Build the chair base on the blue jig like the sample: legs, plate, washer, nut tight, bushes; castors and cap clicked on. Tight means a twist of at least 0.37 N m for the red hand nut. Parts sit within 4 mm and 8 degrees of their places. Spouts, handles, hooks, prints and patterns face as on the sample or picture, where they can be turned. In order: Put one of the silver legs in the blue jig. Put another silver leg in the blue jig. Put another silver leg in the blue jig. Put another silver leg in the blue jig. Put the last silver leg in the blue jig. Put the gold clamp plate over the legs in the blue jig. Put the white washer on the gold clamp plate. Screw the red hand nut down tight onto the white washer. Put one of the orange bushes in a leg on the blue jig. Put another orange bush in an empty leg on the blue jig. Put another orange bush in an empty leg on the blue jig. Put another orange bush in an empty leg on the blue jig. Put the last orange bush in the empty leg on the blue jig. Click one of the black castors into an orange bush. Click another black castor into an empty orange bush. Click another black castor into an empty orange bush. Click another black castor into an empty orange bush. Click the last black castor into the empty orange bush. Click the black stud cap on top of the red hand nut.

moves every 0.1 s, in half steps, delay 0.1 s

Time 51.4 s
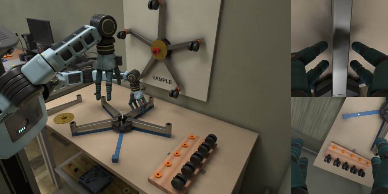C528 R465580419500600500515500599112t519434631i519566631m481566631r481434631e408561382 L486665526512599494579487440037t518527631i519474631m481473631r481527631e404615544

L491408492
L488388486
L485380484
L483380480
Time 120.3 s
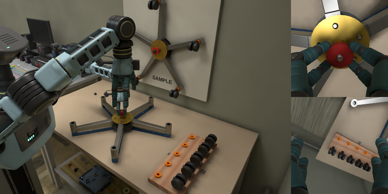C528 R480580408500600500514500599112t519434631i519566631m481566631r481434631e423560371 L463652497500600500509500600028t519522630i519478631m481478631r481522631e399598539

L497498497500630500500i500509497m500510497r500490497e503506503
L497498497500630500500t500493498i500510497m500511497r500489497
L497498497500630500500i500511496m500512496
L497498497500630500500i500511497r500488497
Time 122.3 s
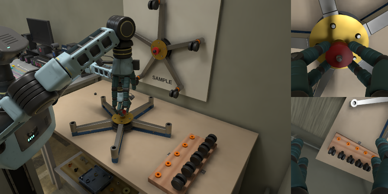C528 R480580408500600500514500599112t519434631i519566631m481566631r481434631e423561371 L463653497500600500428500430027t519521630i519478631m481478631r481522631e399598539

Re500502503 L497498497500630500500
L497498497500630500500
L497498497500620500500
L497498497500600500500
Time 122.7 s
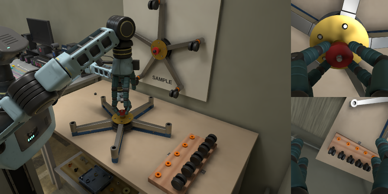C528 R480580408500600500514500599112t519434631i519566631m481566631r481434631e423560371 L463653497500600500400500500027t519521630i519478631m481478631r481522631e399598539

L497498497500572500500
L497498497500544500500
L497498497501522501500
hold
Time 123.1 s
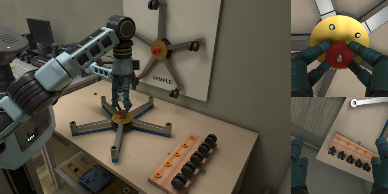C528 R480580408500600500514500599112t519434631i519566631m481566631r481434631e423560371 L463653497500600500408500540027t519521630i519478631m481478631r481522631e399598539

hold
hold
L497498497500496500500t500496499i500509497m500509497r500491497
L497498497500490500500t500499500i500503499m500503499r500497499
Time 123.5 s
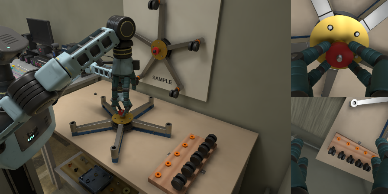C528 R480580408500600500514500599112t519434631i519566631m481566631r481434631e423560371 L463653497500600500409500541027t519521630i519478631m481478631r481522631e399598539

L497498497500470500500t500501500i500499500m500499500r500501500
L497498497500448500500t500503500i500497500m500497500r500503500
L499498499500416500500t500505500i500495500m500495500r500505500
L499498499500390500500t500506500i500493500m500494500r500507500
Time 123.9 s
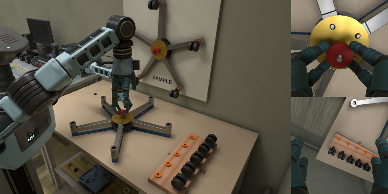C528 R480580408500600500514500599112t519434631i519566631m481566631r481434631e423560371 L463653497500600500403500523032t519524630i519476631m481475631r481524631e399598539

L499498499501372499500i500493500r500506500
L499498499501366499500i500497500m500498500r500503500
L499498499501364499500
L499498499499364499500
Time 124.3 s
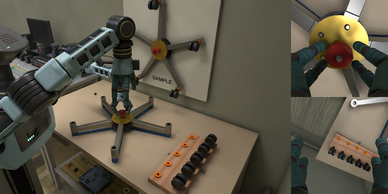C528 R480580408500600500514500599112t519434631i519566631m481566631r481434631e423560371 L463652497500600500413500451043t519529630i519470631m481470631r481530631e400598539

L497500497499364499500
L496498499500366500500
L496498499501366499500e504506501
L499498499501366499500
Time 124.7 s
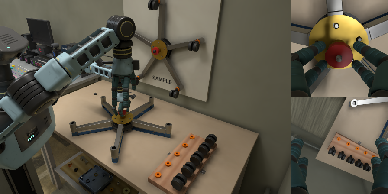C528 R480580408500600500514500599112t519434631i519566631m481566631r481434631e423561371 L463653497500600500474500403043t519529630i519470631m481471631r481530631e399598539

L499498499501364499500
L499498499500364500500
L499498499500364500500
L497498497500364500500
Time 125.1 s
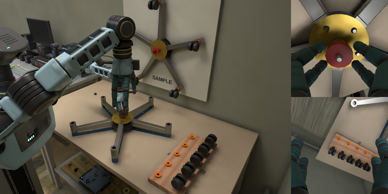C528 R480580408500600500514500599112t519434631i519566631m481566631r481434631e423561371 L463652497500600500552500414043t519529630i519470631m481470631r481530631e399598539

L497498497500364500500
L497498497500364500500
L499500499500366500500
L499500499500366500500
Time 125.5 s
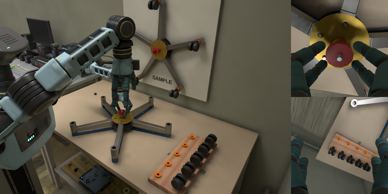C528 R480580408500600500514500599112t519434631i519566631m481566631r481434631e423561371 L463652497500600500597500478043t519529630i519470631m481470631r481530631e399598539

L499500499500366500500
L499498499500364500500
L499498499500364500500
L497498497500364500500
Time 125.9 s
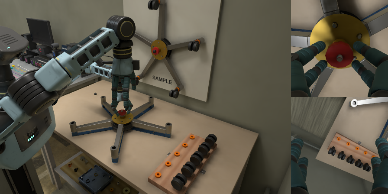C528 R480580408500600500514500599112t519434631i519566631m481566631r481434631e423561371 L463653497500600500584500554043t519529630i519470631m481470631r481530631e399598539

L496498499500364500500
L496498499500368500500t499496500i500505500m500505500r500495500
L499498499500386500500
L499498499500410500500
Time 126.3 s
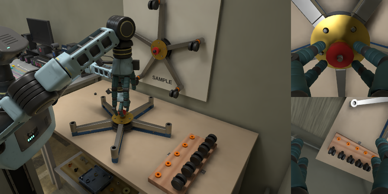C528 R480580408500600500514500599112t519434631i519566631m481566631r481434631e423561371 L463653497500600500521500598039t519527630i519472631m481473631r481528631e399598539

L499498499500442500500t500496500i500505500m500505500r500495500
L499498499500468500500r500495500
L497498497500490500500t500501500i500504500m500501500
L497498497500506500500t501500500i500501500m500501500r500499500
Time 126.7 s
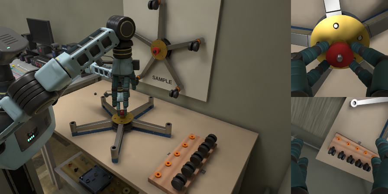C528 R480580408500600500514500599112t519434631i519566631m481566631r481434631e423561371 L463652497500600500487500599032t518525631i519477631m481476631r481523631e399598539

L497500497500528500500t500496500i500505499m500506499r500495499
L497500497500552500500t500492499i500510497m500511497r500489497
L499500499500584500500t500494498i500509497m500509497r500490497
L499498499500610500500
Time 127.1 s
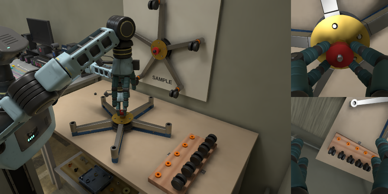C528 R480580408500600500514500599112t519434631i519566631m481566631r481434631e423561371 L463653497500600500505500600029t519523631i519478631m481478631r481523631e399598539

L499498499500628500500i500509498m500509498r500490497
L497498497500634500500t500494499i500510497m500511497r500489497
L497498497501636499500i500512497m500512497r500488497
L497498497501636499500t500493498i500512496m500512496r500487496e503506503
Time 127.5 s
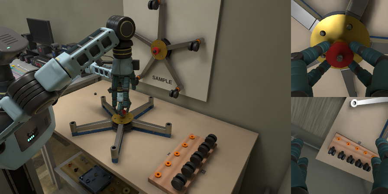C528 R480580408500600500514500599112t519434631i519566631m481566631r481434631e423561371 L463653497500600500571500570029t519523630i519478631m481478631r481522631e399598539

L499498499501636499500
L499498499500636500500
L499498499500636500500
L499498499500636500500
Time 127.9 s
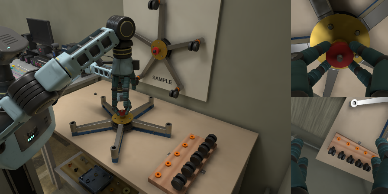C528 R480580408500600500514500599112t519434631i519566631m481566631r481434631e423561371 L463653497500600500600500498028t519523630i519479631m481478631r481522631e399598539

L499498499500636500500
L499498499500634500500
L497498497500634500500
L497498497500636500500
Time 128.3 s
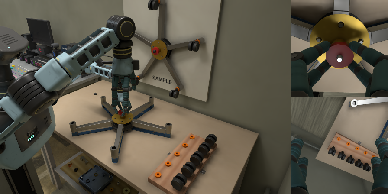C528 R480580408500600500514500599112t519434631i519566631m481566631r481434631e423561371 L463653497500600500568500427028t519523630i519478631m481478631r481522631e399598539

L497498497500636500500
L497498497500636500500
L497498497499636499500
L497498497499636499500
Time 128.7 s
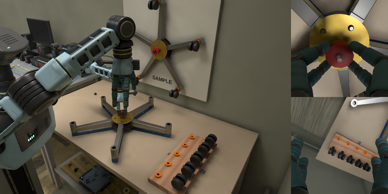C528 R480580408500600500514500599112t519434631i519566631m481566631r481434631e423561371 L463653497500600500495500400028t519523630i519478631m481478631r481522631e399598539

L497498497500636500500
L497498497500636500500
L497498497500636500500
L497498497500636500500
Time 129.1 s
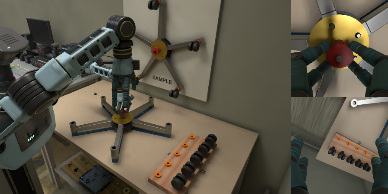C528 R480580408500600500514500599112t519434631i519566631m481566631r481434631e423561371 L463653497500600500425500434028t519522630i519478631m481478631r481522631e399598539

L497498497500634500500
L497498497500632500500
L497498497500614500500
L497498497500590500500
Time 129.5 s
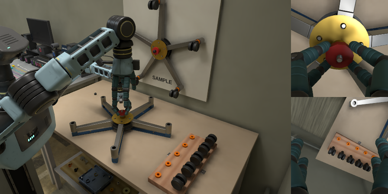C528 R480580408500600500514500599112t519434631i519566631m481566631r481434631e423561371 L463653497500600500400500507028t519522630i519478630m481478631r481522631e399597539

L497498497500558500500
L497498497501532501500
L497498497501514501500
hold
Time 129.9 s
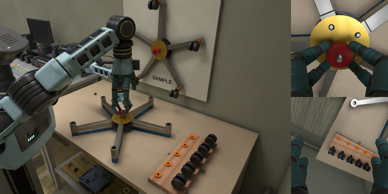C528 R480580408500600500514500599112t519434631i519566631m481566631r481434631e423561371 L463653497500600500408500540028t519522630i519478630m481478631r481522631e399598539

L497498497500502500500
hold
hold
hold
L497498497500494500500t499497499i500506498m500506498r500494498
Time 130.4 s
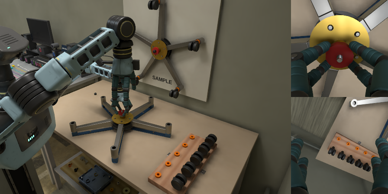C528 R480580408500600500514500599112t519434631i519566631m481566631r481434631e423561371 L463653497500600500409500542028t519522630i519478630m481478631r481522631e399598539

L497498497500488500500t500499500i500499500m500499500r500499500
L497498497500470500500t500502500i500498500m500498500r500502500
L497498497500446500500t500504500i500496500m500496500r500504500
L497498497500414500500t500504500i500496500r500505500
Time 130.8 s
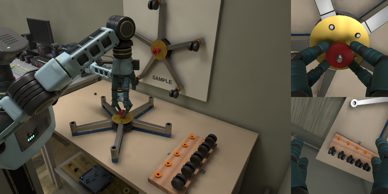C528 R480580408500600500514500599112t519434631i519566631m481566631r481434631e423561371 L463653497500600500404500528033t519525630i519476630m481474631r481524631e399598539

L499498499500388500500t500502500
L499498499500370500500
L499498499500364500500t500501500i500498500m500498500r500502500
L499498499501362499500t500502500i500498500r500502500
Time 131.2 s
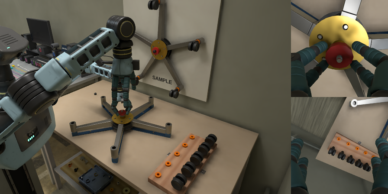C528 R480580408500600500514500599112t519434631i519566631m481566631r481434631e423561371 L463653497500600500409500459038t519527630i519473631m481472631r481528631e399598539

L497498500501362499500t500502501
L497498500501362499500i500498500
L497498497500362500500m500499500
L497498497500362500500
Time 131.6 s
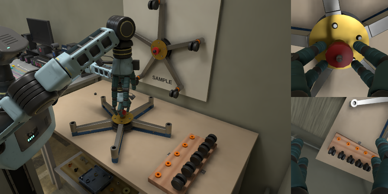C528 R480580408500600500514500599112t519434631i519566631m481566631r481434631e423561371 L463653497500600500468500405042t519529631i519471630m481471631r481529631e399597539

L497498497500362500500
L499498499501362499500
L499498499501362499500
L499500499501362499500
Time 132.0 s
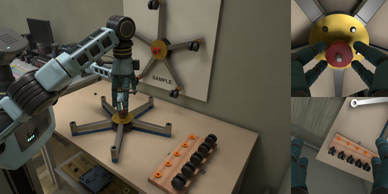C528 R480580408500600500514500599112t519434631i519566631m481566631r481434631e423561371 L463653497500600500547500412043t519529631i519471630m481471631r481529631e399597539

L497500497500362500500
L497498497500362500500
L499498499500362500500
L499498499500362500500
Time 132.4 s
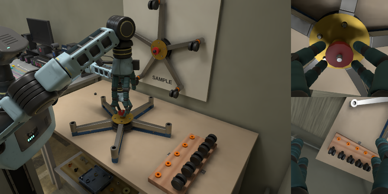C528 R480580408500600500514500599112t519434631i519566631m481566631r481434631e423561371 L463653497500600500597500474043t519529631i519471630m481471631r481529631e399597539

L499498499500362500500
L497498497500362500500
L499498499501362499500
L499498499501362499500
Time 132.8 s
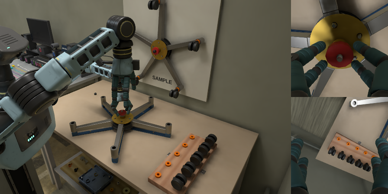C528 R480580408500600500514500599112t519434631i519566631m481566631r481434631e423561371 L463653497500600500585500552043t519529631i519471630m481471631r481529631e399597539

L499498499500362500500
L496498499500362500500
L496500499500366500500t499495500i500504500m500504500r500495500
L499500499500384500500
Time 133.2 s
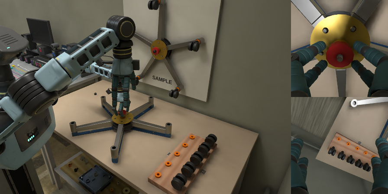C528 R480580408500600500514500599112t519434631i519566631m481566631r481434631e423561371 L463653497500600500520500598041t519528631i519471631m481471631r481528631e399597539

L499498499500410500500t500495500m500504500r500495500e503510503
L499498499500442500500t500495500i500504500m500504500r500495500
L497498497500468500500t500499500m500504500r500495500
L497498497500488500500i500504500m500504500r500495500
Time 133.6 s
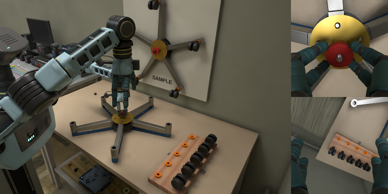C528 R480580408500600500514500599112t519434631i519566631m481566631r481434631e423561371 L463653497500600500478500598032t519524631i519476631m481476631r481523631e399598539

L497498497500504500500i500504500m500499500r500501500
L497498497500528500500t500495499i500503500m500503500r500496499
L497498497500554500500t500492498i500507498m500508498r500490497
L497498497500586500500t500491497i500509497m500511497r500487496
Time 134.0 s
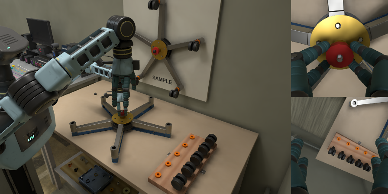C528 R480580408500600500514500599112t519434631i519566631m481566631r481434631e423561371 L463653497500600500490500599030t519523631i519477631m481477631r481523631e399598539

L497498497500612500500t500491498i500510497m500512497r500486496
L497498497500630500500t500492498i500511497r500486496
L497498497500638500500m500512497
L497498497500640500500
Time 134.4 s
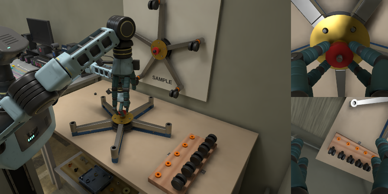C528 R480580408500600500514500599112t519434631i519566631m481566631r481434631e423561371 L463653497500600500556500583028t519522631i519478630m481478631r481522631e399598539

L497498497500640500500
L497498497500638500500
L497498497500638500500
L497498497500638500500
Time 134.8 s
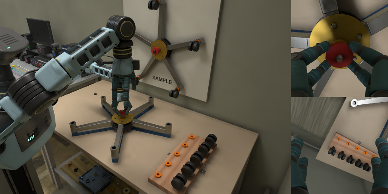C528 R480580408500600500514500599112t519434631i519566631m481566631r481434631e423561371 L463653497500600500599500515028t519522631i519478630m481478631r481521631e399597539

L497498497500638500500
L497498497500638500500
L497498497500638500500
L497498497499638499500
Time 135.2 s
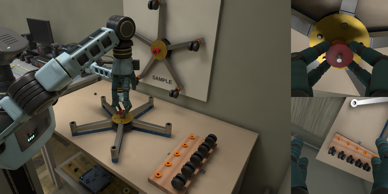C528 R480580408500600500514500599112t519434631i519566631m481566631r481434631e423561371 L463653497500600500579501438028t519522631i519478631m481477631r481521631e400597539

L497498497499638499500
L497498497500638500500
L497498497500638500500
L499498499500638500500
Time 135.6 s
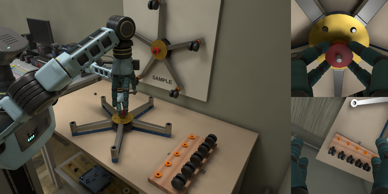C528 R480580408500600500514500599112t519434631i519566631m481566631r481434631e423561371 L463653497500600500509500400028t519521631i519478631m481477631r481521631e399597539

L499498499500638500500
L499498499500638500500
L499498499500638500500
L499498499500638500500m501513496
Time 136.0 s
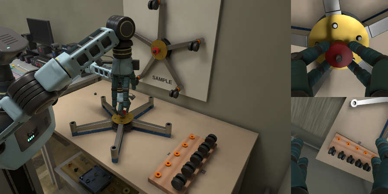C528 R480580408500600500514500599112t519434631i519566631m481566631r481434631e423561371 L463653497500600501434500425028t519522631i519478631m481477631r481521631e399597539

L499498499500638500500
L499498499500638500500
L499498499499634501500
L499498499499616501500
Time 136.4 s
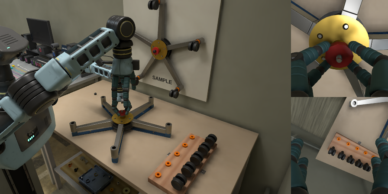C528 R480580408500600500514500599112t519434631i519566631m481566631r481434631e423561371 L463653497500600500400500496028t519522631i519478631m481477631r481521631e399597539

L499498499500592500500
L497498497500560500500
L498498496500534500500
hold
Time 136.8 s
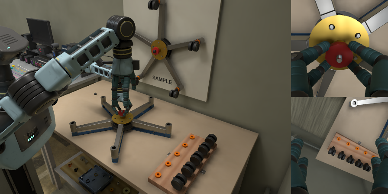C528 R480580408500600500514500599112t519434631i519566631m481566631r481434631e423561371 L463653497500600500408500539028t519522631i519478631m481477631r481521631e399597539

L497498497500506500500
hold
hold
hold
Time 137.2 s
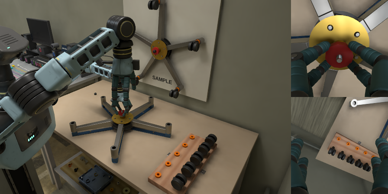C528 R480580408500600500514500599112t519434631i519566631m481566631r481434631e423561371 L463653497500600500409500541027t519522631i519478631m481477631r481521631e399597539

hold
L498498496500496500500t500497499i500506498m500506498r500493498
L498498496500488500500t500501500i500501500m500501500r500501500
L497498497500470500500t500502500i500498500m500498500r500502500
L497498497500448500500t500504500i500495500m500496500r500504500e503510503
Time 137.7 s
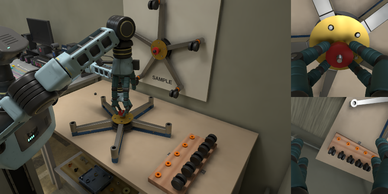C528 R480580408500600500514500599112t519434631i519566631m481566631r481434631e423561371 L463653497500600500406500535030t519524631i519477631m481476631r481523631e399597539

L497498497500418500500t500506500i500492500m500493500r500507500
L499498499500392500500i500493500m500494500r500507500
L499500499500374500500i500497500m500497500
L499498499500368500500r500502500
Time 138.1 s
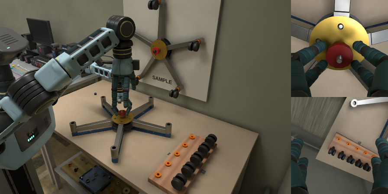C528 R480580408500600500514500599112t519434631i519566631m481566631r481434631e423561371 L463653497500600500402500479043t519529631i519470631m481470631r481530631e399598539

L499498499501366499500t499501500
L497498500501368499500r500499500
L497498500501368499500
L496498499500368500500
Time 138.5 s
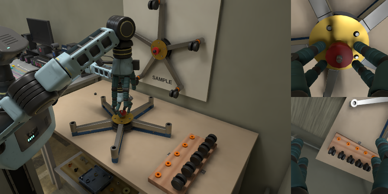C528 R480580408500600500514500599112t519434631i519566631m481566631r481434631e423561371 L463653497500600500445500416043t518530631i519470631m481470631r481530631e399597539

L497498497500366500500
L497498497500366500500
L499498499500366500500
L499498499500366500500
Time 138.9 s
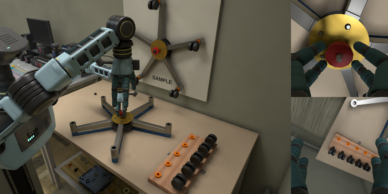C528 R480580408500600500514500599112t519434631i519566631m481566631r481434631e423561371 L463653497500600500521500402043t518530631i519470631m481470631r481530631e399597539

L499498499501366499500
L497500497501366499500
L497500497501368499500
L497498497500368500500
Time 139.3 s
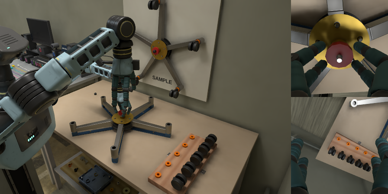C528 R480580408500600500514500599112t519434631i519566631m481566631r481434631e423561371 L463653497500600500584500446043t518530631i519470631m481470631r481530631e399597539

L499498499500368500500
L499498499500366500500
L499498499500366500500
L499498499500366500500
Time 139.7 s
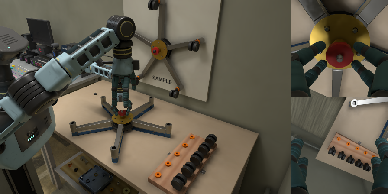C528 R480580408500600500514500599112t519434631i519566631m481566631r481434631e423561371 L463653497500600500599500512043t518530631i519470631m481470631r481530631e399597539

L499498499500366500500
L497500497500370500500t500495500i500505500m500505500r500495500
L497500497500388500500
L497498497500412500500t500495500m500505500r500495500
